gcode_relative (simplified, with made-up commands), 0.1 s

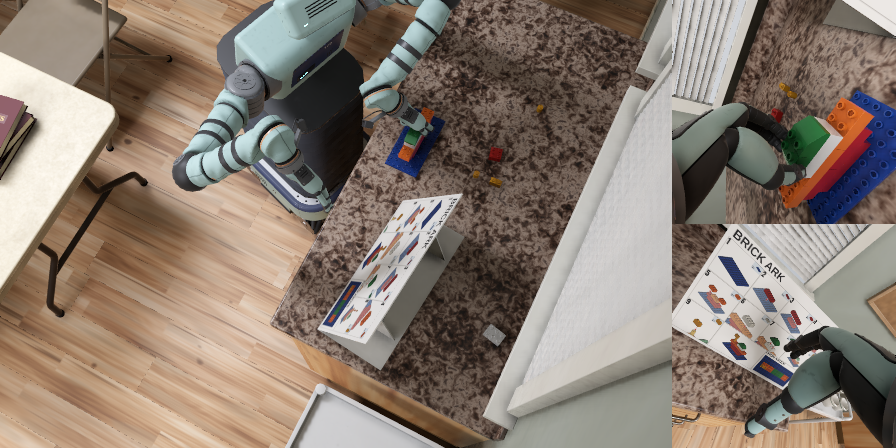R 476 -315 291, 0 0 -100, 100 0 0, 81, tips 13 -10 103, 18 89 104, 3 90 105. L 468 49 99, -6 28 -96, -95 -31 -3, 26, tips 12 -19 104, 18 -58 105, 3 -58 105. Base. Camera 1010 -648 1870, -27 19 -95, 69 73 -5

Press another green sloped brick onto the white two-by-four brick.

T2 G91 G1 X0.0 Y-0.2 Z0.6 A0.0 B0.0 C0.0 S26.2
T2 M100 (thumb) -0.3 5.1 1.0
T2 M100 (index) -0.1 -3.5 0.5
T2 M100 (middle) 0.0 -2.0 0.5
